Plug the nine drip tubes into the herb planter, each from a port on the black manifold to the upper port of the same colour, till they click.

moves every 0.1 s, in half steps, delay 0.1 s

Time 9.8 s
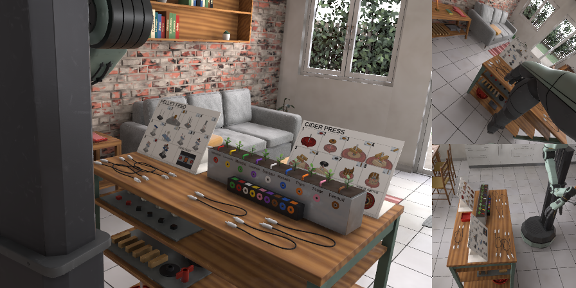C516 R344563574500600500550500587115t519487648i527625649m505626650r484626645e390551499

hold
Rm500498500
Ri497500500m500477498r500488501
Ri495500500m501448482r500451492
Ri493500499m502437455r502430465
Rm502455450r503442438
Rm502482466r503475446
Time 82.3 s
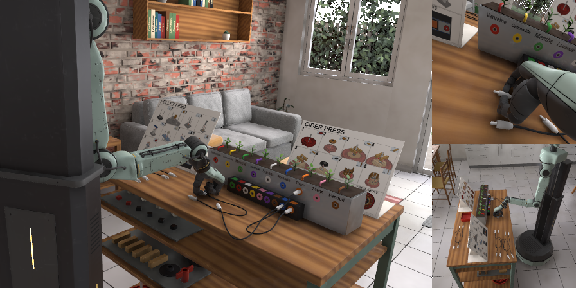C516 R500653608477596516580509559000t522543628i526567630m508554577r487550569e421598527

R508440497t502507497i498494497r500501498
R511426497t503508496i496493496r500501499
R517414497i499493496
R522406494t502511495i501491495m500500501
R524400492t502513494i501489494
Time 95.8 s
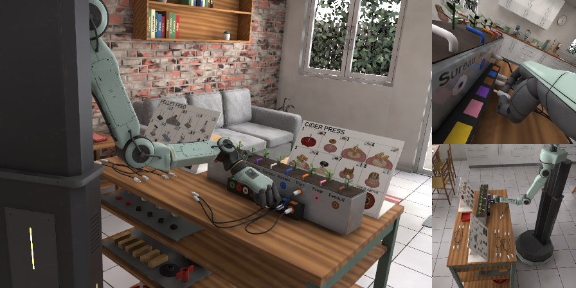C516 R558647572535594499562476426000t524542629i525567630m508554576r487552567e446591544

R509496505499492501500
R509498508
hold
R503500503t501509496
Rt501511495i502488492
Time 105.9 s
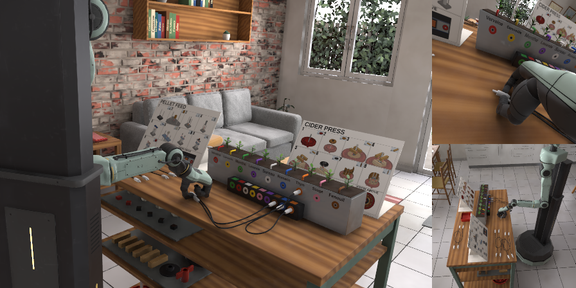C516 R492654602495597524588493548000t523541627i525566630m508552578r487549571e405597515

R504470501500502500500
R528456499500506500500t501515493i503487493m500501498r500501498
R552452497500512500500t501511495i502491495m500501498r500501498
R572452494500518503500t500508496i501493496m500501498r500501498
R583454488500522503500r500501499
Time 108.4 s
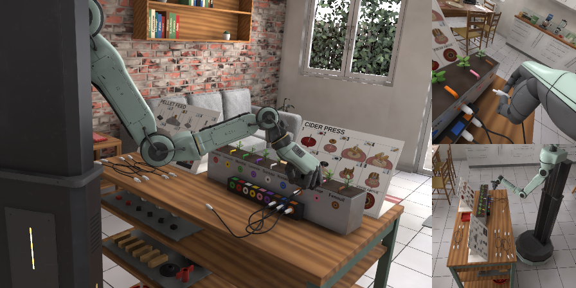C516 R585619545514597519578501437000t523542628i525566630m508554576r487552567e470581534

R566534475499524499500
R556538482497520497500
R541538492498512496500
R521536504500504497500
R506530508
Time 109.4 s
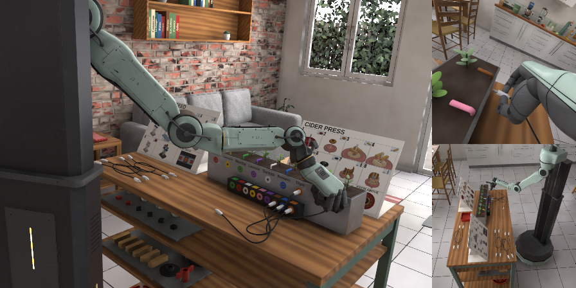C516 R602632541518597515565500424000t523541628i525566631m508554575r487552567e484570536

hold
R501500501496500504500m500500501
R501500501490502510500
R504498504492502509500t501509495i501492496r500499501
R507498507494500506500
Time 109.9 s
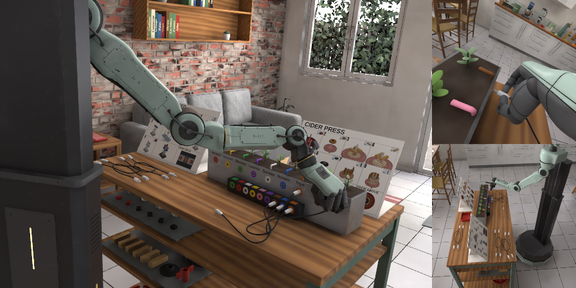C516 R602633541514599511565499424000t523541628i524567631m508554576r487552567e487567538

R506498508t501508496
R507498507i501493496
hold
Rt502510495i502491495
Rt502512494i502489494
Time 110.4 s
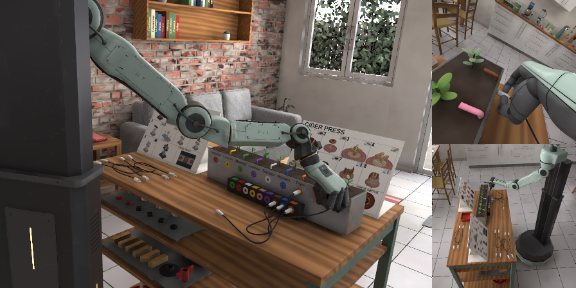C516 R603632542512599509565499424000t523542628i524567631m508554576r487552567e490564539

Rt502514493i502487493
R503500503500502500500t503517491i503485491
R507498510500508500500t503518490i504483490
R513498515500514500500
R516498515500516500500t504520489i504482489
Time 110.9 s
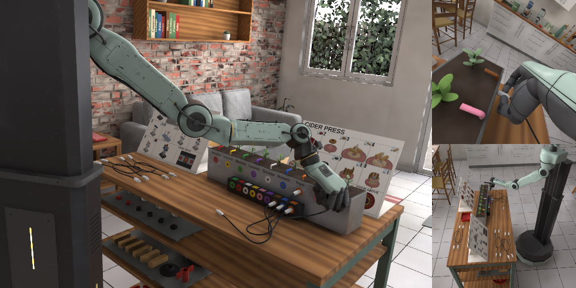C516 R603633543512599509561500421000t522542628i525567631m508554576r487552567e493560541

R516496515500514500500t504520489
R516496515
R516496515t505518491i504481488
hold
hold
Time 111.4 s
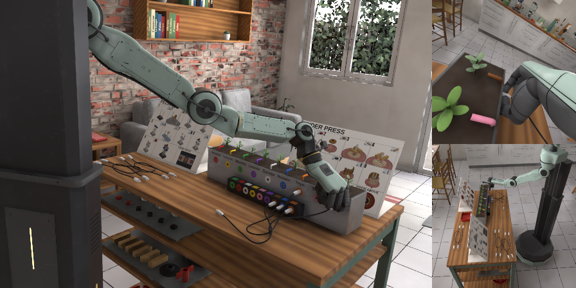C516 R605633544512599508555500416000t518542627i525567631m508554576r487552567e497553543

R504498504499492499500
R499498499499486499500
R496500496500490500500
Ri503482489
R497498497t503513494i502486492m500500499r500501499
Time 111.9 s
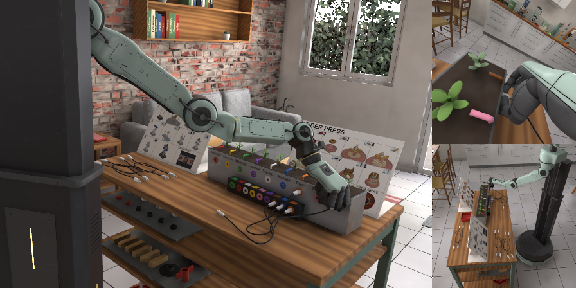C516 R605632544512599508561499420000t520542628i525566631m508554576r487552567e493559541

Rt502509496i501490494
R499500499t502511495i500488493
Rt502515492i499486491
R500500500500502500500t503516491i502484490m500500501
R502498504500504500500t502514492i500486491
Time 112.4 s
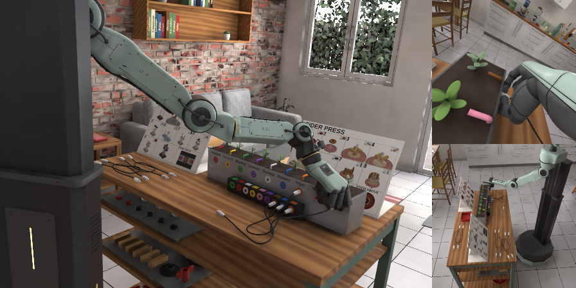C516 R604632543512599508560499420000t521542628i527566631m508554575r487552567e494559542

R504498504500508500500t503516492i502484490r500499501
R506496506500510500500
R509496505500508500500i502484490
R507498507t505518490i502482488
R506500508t506519490
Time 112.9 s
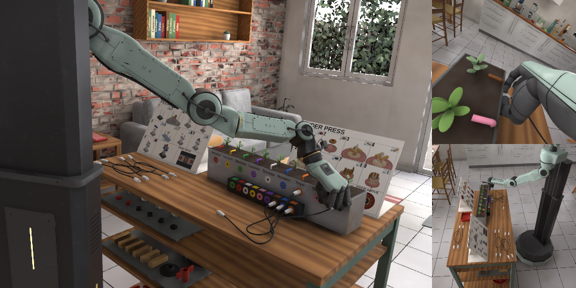C516 R605632544512599507555499416000t518542628i526566631m508554576r487552567e498553543

hold
R504500507
R504502507
R503500508
hold
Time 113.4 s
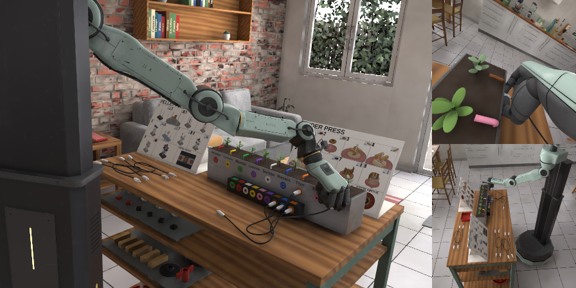C516 R605633544512599507555499416000t518542628i525566631m508554576r487552567e498553544

R503498508
R504496510
hold
R506496508
R507496507
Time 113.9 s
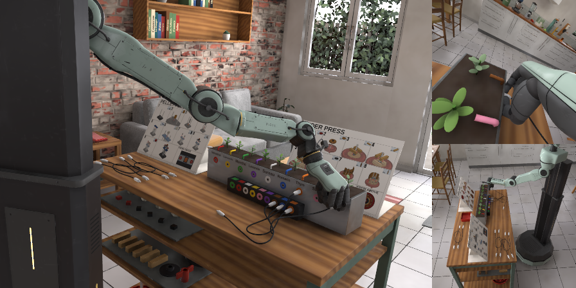C516 R605632544512599507554500416000t518542628i525566631m508554576r487552567e498552544

hold
hold
R506498508
R503500503501492499500
R497500497501486499500
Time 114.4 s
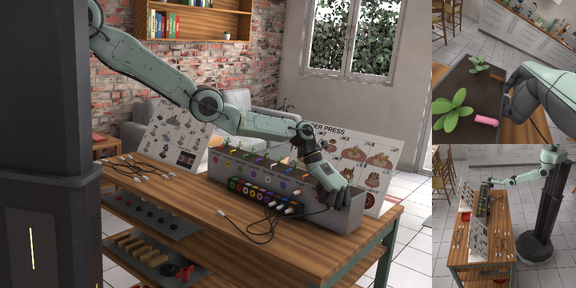C516 R605632544512599508557500418000t518542628i525566631m508554576r487552567e497555543

R493500496500488500500
R494500494t505517491i504483489
Rt504519490i504482488
hold
Ri504481488
R499500499500502500500
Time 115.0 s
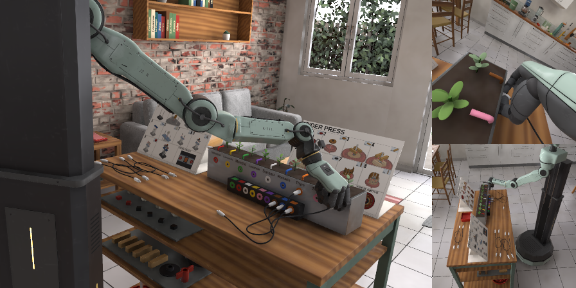C516 R605632544512599509561500421000t520542628i525566631m508554576r487552567e494559541

R500500500499506499500
R503502503499508499500t503518490i504482488
R507502504500510500500t503514493i503486491m500500499r500501499
R506502506500508500500t503512494i503488492
R504502507t504514493i503486491
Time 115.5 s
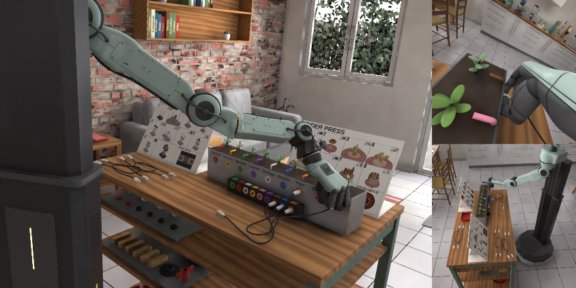C516 R605632544512599507556499417000t518542628i525566631m508554575r487552567e498553543

R502500510t504516492i502484490
Rt505518491i500484490m500500501r500499501
R502498510t506519490i502482488
R500496508
R503496506
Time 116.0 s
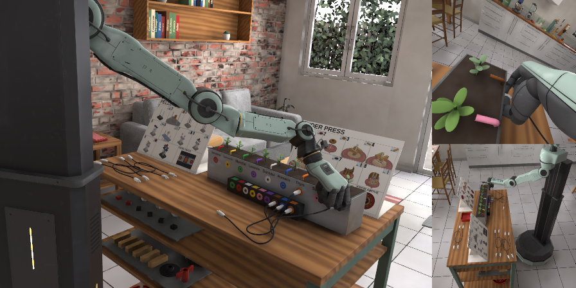C516 R605632545513599507555499416000t517542628i525566631m508554576r487552567e497554544

R506496506
R506496506
R507496504
R509498505
R509500505
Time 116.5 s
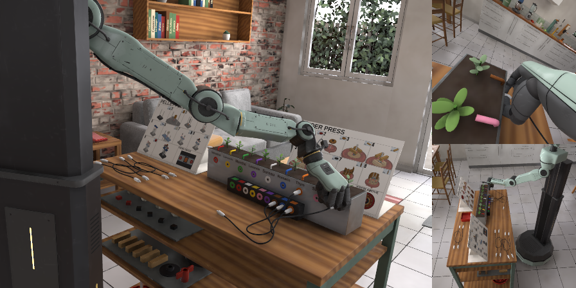C516 R605632544512599507555499416000t517542628i525566631m508554576r487552567e498552544

R507502507
hold
hold
R506500508
R502500504500496500500
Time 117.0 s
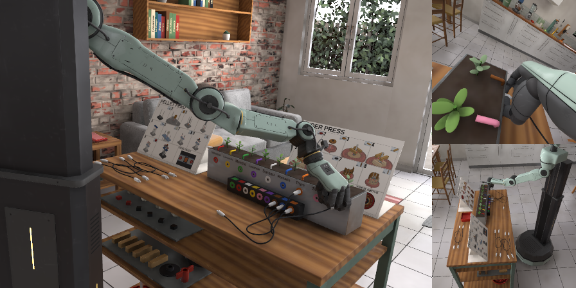C516 R606632544513599507555499416000t517542628i525566631m508554576r487552567e499551544

R497500497500488500500
R494500494500486500500
R494500494
hold
hold
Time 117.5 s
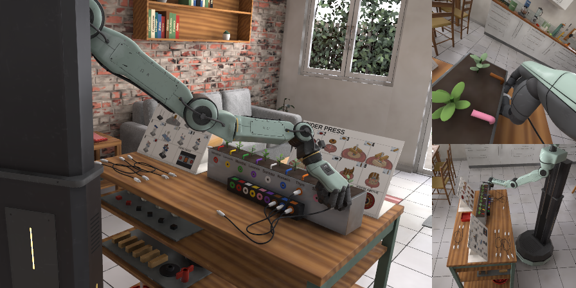C516 R605632544512599508561499421000t519542628i525566631m508554576r487552567e494558542

Rt503511495i502489494
Rt500501500i500499500
Rt500499500i500501500
hold
Rt500499499i500501499
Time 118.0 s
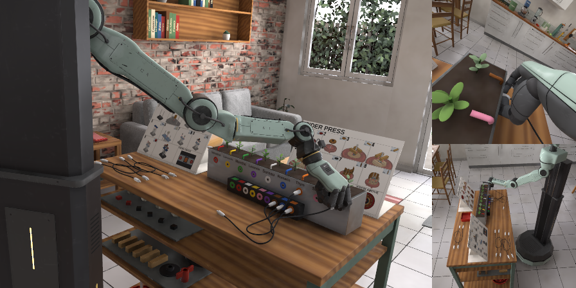C516 R605632544512599508561499421002t519540628i525568632m508554576r487552567e494559542

hold
Rt499496500i499504500
R499500501t501492501i498511500m500499506r500498505
Rt503490502i498511499m500498509r500499506
Rt503496500i499506499m500498509r500499506
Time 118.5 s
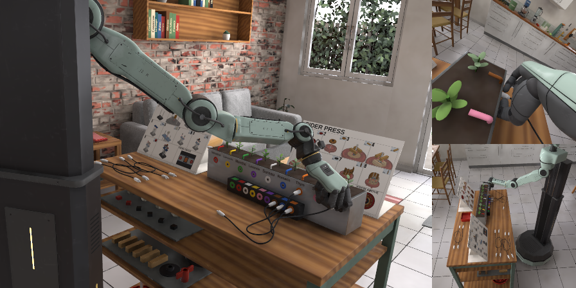C516 R605632544512599508561499421014t520532629i523577631m508553581r487550572e494559541

Rt502501500m500500507r500499506
Rt501504499i500499500m500500505r500499506
Rr500499504
hold
Rt500501500
Rr500500501
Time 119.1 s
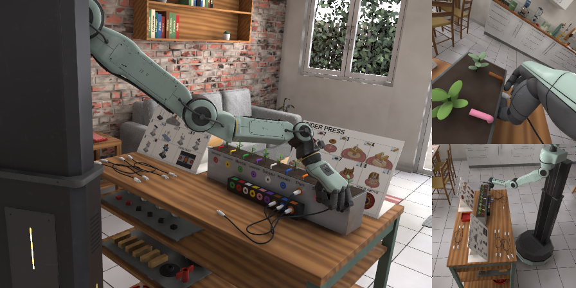C516 R605632544512599508561499421012t522535628i523578630m508552589r487549579e494559542

R500492500
R497478500
R490470499500498500500
R477472498500492500500
R466476495500488500500
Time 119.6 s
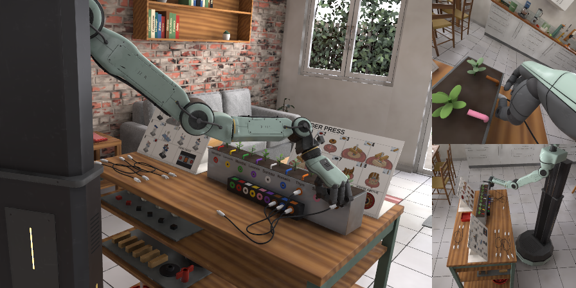C516 R602627544512599508563499422011t522535628i523578630m508552589r487549580e489564540

R460482495503484500500
R452492501503478500500
R444500504501472499500
R436502506501470499500
R428502509504466498500
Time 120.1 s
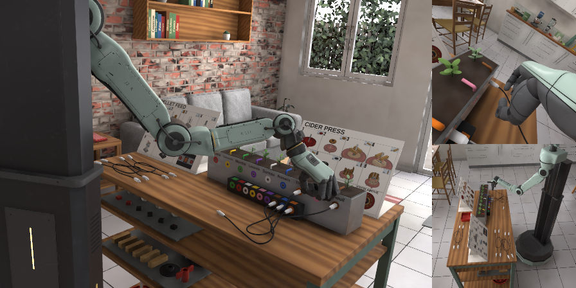C516 R588624544511599512579499438011t522535628i523578630m508552589r487549580e472580535

R418502510504462498500
R413504510504458498500
R407508511506456500500
R404512511507454501500
R404514513507454501500
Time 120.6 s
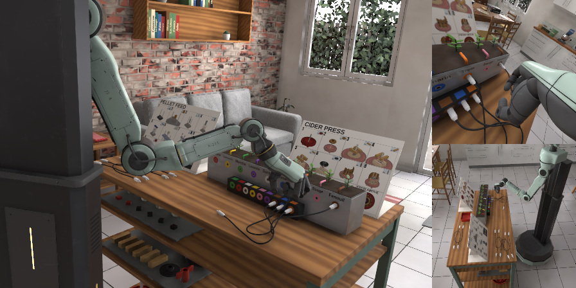C516 R564625547506598520597499474011t522535628i523578630m508552589r487549580e447593528

R406518515507454501500
R408524518507452501500
R411530520506452503500
R414536523506454503500
R418542524507454504500
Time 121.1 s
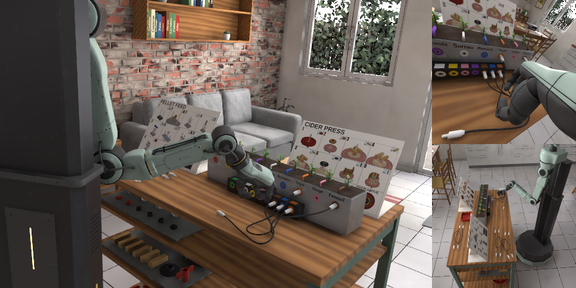C516 R538632553496597525598500518011t522535628i523578630m508552589r487549580e428597524

R426544523507456504500
R438540518506464503500
R449534512506470503500
R465526508503478503500
R479516505501486501500
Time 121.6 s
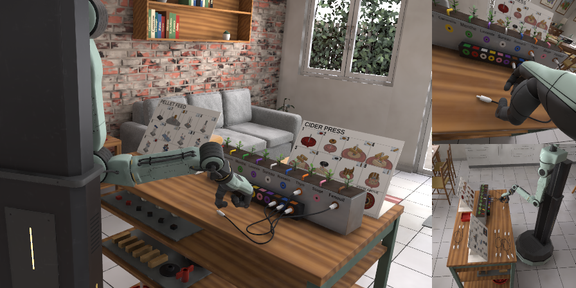C516 R522642557486596526588500548011t522535628i523578630m508552589r487549580e420598523

R489508503
R494504500501498501500
R499500499
hold
hold
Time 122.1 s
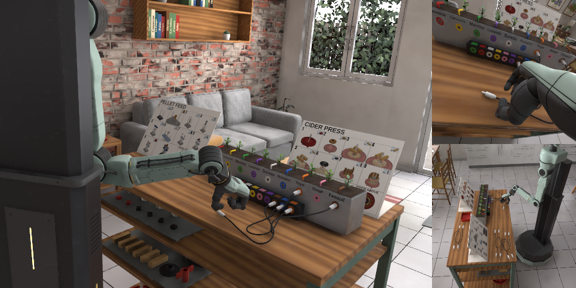C516 R520643557485595526586500551011t522535628i523578630m508552589r487549580e420598523

hold
R496508510496502499500
R492518523494504497500
R487526531493504496500
R487532534491504495500
R491534524493504496500
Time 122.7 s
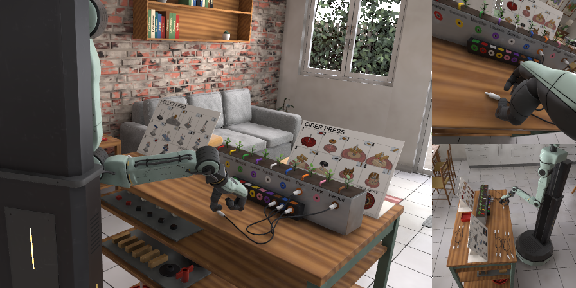C516 R518647562487597522587501549011t522535628i523578630m508552589r487549580e415598523

R496536510
R500530503
R500520500
R499510501499500499500
hold
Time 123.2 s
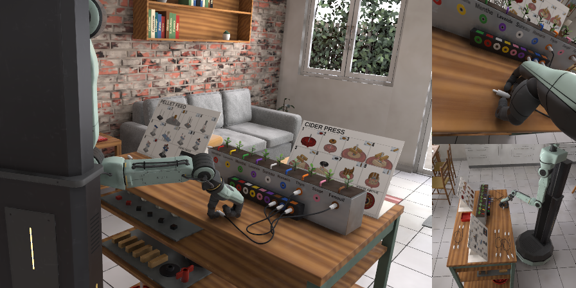C516 R518655564489597520588500547011t522535628i523578630m508552589r487549580e414598523

hold
Rt500499501
Rt500500501i500499501
Rt500504501i500496501
R499506499
Ri500495500
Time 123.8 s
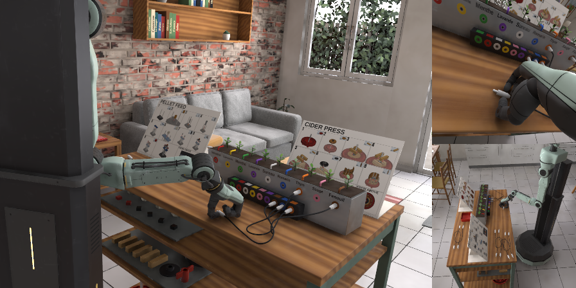C516 R518654564490598519588500547007t522538628i524575630m508552589r487549580e414598523

Rt500502500i501495500
Ri501495500
Rt500502500i501495500
Ri500496501
Rt500501500i500498499r500500499
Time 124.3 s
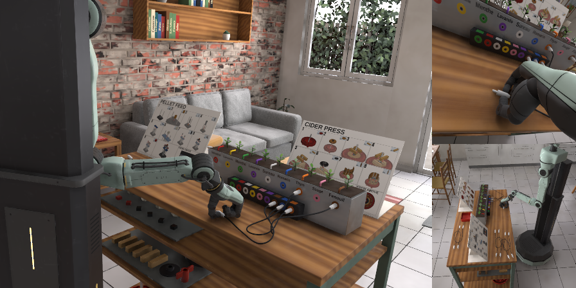C516 R518655564490598519588500547002t523540628i525569631m508552589r487549580e414598523

Rt501509496i502492495m500500497r500500497
Rt502516492i503486491m500500496r500500496
Rt502517492i503485491m500500496r500500496
Rt502517492i502484491m500500496r500500497
Ri502484491m500500496r500500497
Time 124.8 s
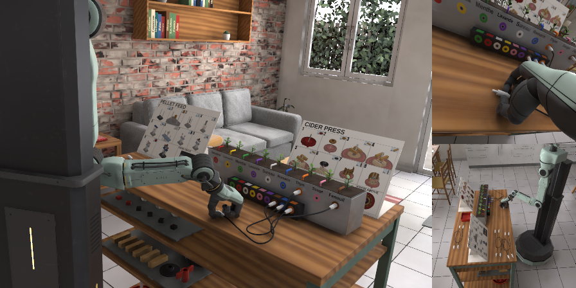C516 R517655564489598519588500547000t523542627i525567629m508552584r487549575e414598523

Rt502517492m500500496r500500497
Rm500500496r500501497
Rm500500496r500501497
R500500500
R500484500m500501497r500501497
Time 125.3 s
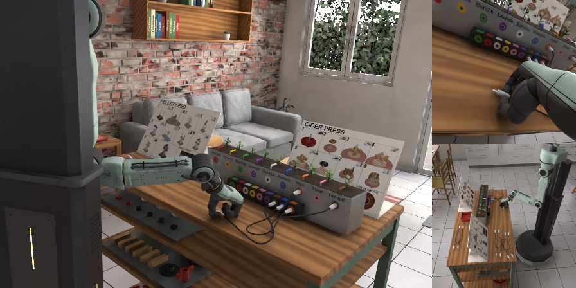C516 R517655564489598519588500547000t522542627i525567629m508552578r487550570e414598523

R504464501500504500500t502516493i503485492
R521454507500518500500t502512495i502489495m500501498r500501497
R538452512501534501500t501508497i501492497m500501498r500501498
R550456514500546500500t502510496i502490495m500501499r500501499
R554462516499550499500t502513494i502487493
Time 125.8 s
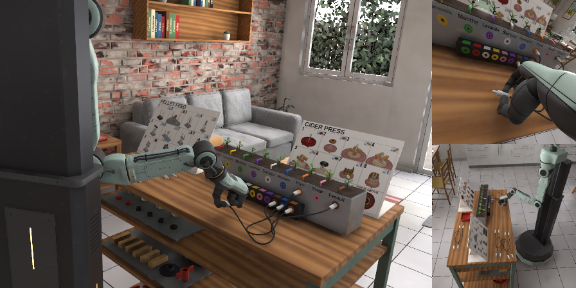C516 R525643567494598521597501525000t522542628i525567631m508554575r487551567e417598524

R557464519499550499500t502515493i503485491m500500501
R557466519500552500500t503517492i504484490
R557466519500554497500t503518491i504483489
R557466519499554499500
R557464519499554499500t503517491
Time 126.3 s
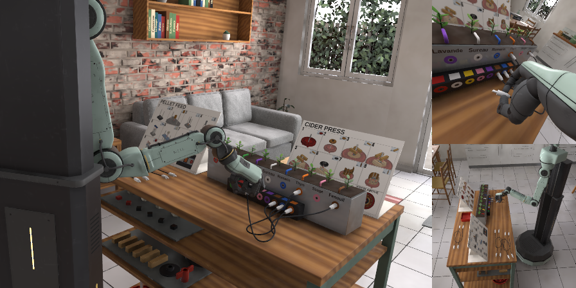C516 R541634572505598521597500475000t522542628i525567630m508554575r487552567e430597530

R557464519499554499500
R557466516500552500500
R558472514500552500500
R560488513499548501500
R557506510499540501500
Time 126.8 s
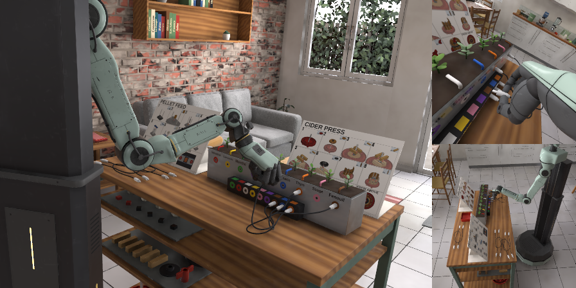C516 R558626576515598516573500431000t522542628i525567630m508554576r487552567e451589543

R540522508500524500500
R517532508499510499500
R506528506499502499500
R503514506
Rt503516492i503485491
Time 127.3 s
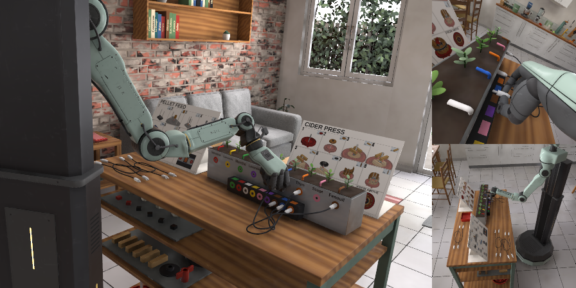C516 R564633578517598514564500423000t522542628i525567630m508554576r487552567e457586548

R501502501t502512494i502488493m500500499
Rt502508497i502492496r500501499
Rt502507497i502493496r500501500
hold
R499500499m500500501r500500501
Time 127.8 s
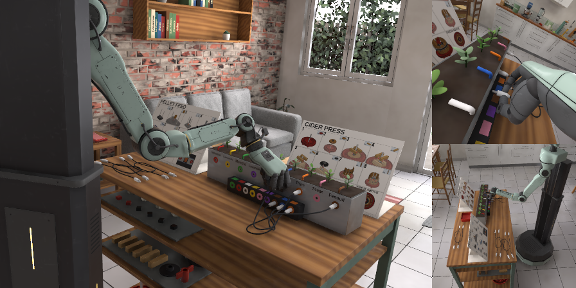C516 R564633578517598514564500424000t523541628i525567631m508554575r487553567e457586548

hold
hold
R504498504501506499500
R507498507501510499500
R509498508500508500500
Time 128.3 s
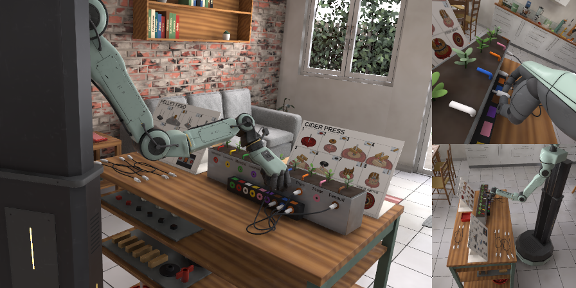C516 R565633579518597514561500421000t523541628i526567631m508554576r487552567e459585549

R509500508
hold
Rt502508496i501491495
Rt502510495i501489494r500499500
Rt503512494i502488493
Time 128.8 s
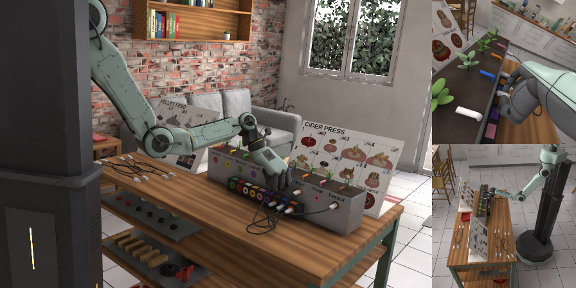C516 R566633579518597514560500420000t522541628i525567630m508554576r487552567e460584550

Rt502510495i502490494
Rt502512494i502488493
Rt503514493i502486492
Rt502512495i502489494
Rt503513494i503488493
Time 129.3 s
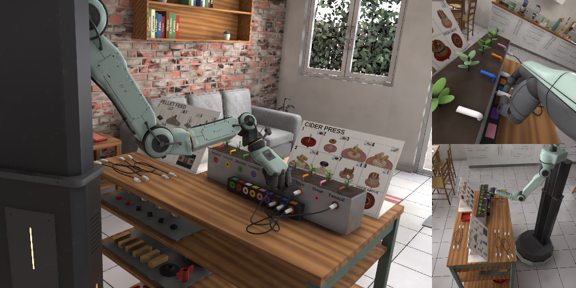C516 R566633580518597514560500420000t522542628i525567630m508554576r487552567e460584550

Rt503515493i503486492
Rt503517491i502484490
Ri502483489
Rt503515492i502485491
Rt504517491i503483490
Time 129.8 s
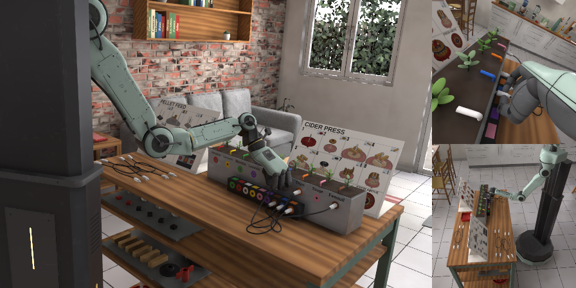C516 R566633580518597514560500420000t522542628i525567630m508554576r487552567e460584550

R506498506500506500500t504516492i503485491
R510498513500514500500t504517491i504484490
R513498515500516500500
R514498514500514500500
R516496512500510500500
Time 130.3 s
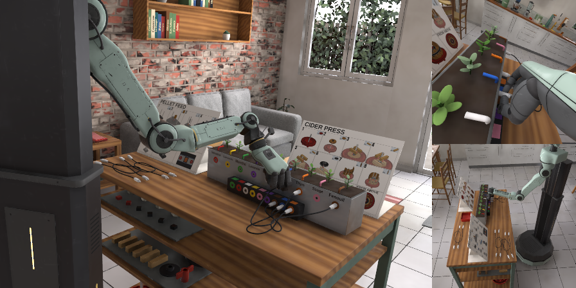C516 R567633581519597511552500414000t521542628i525567630m508554576r487552567e464580553

R514496514
hold
R509498508
R504498504501494499500
R498498496501486499500
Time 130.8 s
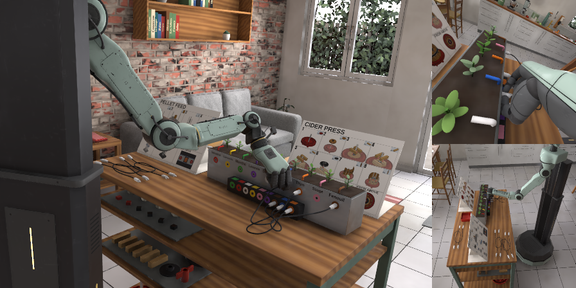C516 R568633582520597512552500414000t520542628i525567630m508554576r487552567e464580554

R496500493500488500500
hold
hold
R498498496t503512494i502489494
Rt501503499i501497499
Rt500499500i500501500
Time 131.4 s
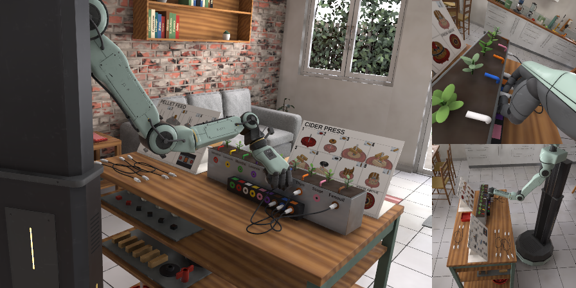C516 R568632581519597513556500417000t522541628i525567630m508554576r487552567e463582552

hold
Rt500500499
Rt500500499i500501499
Rt500497499i499504499
R499500501t500493501i499510500m500499505r500498504
Rt500492501m500498509r500499506
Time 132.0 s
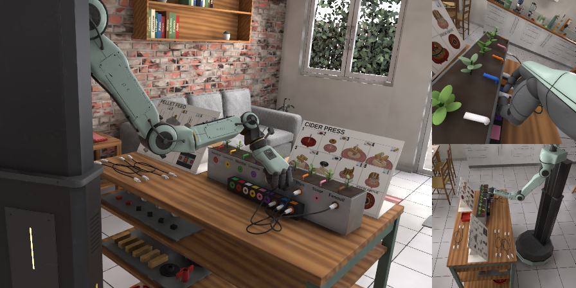C516 R568632581519597513556500417006t522538628i524571629m508554576r487551567e462582552

Rt500497501i499505501m500498509r500499506
Rt500501500m500500507r500499507
Rm500500505r500499506
R499494499r500499505
R494478497t500501500
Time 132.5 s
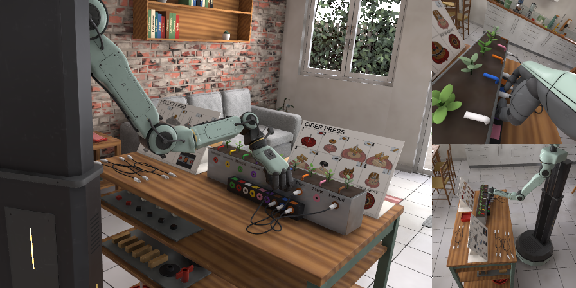C516 R567632581519597513556500417012t522534629i523578631m508552588r487549578e462582552

R483466500500498500500
R462468514500492500500m500501501
R441478530500484500500
R426494548501480499500
R419506561501476499500
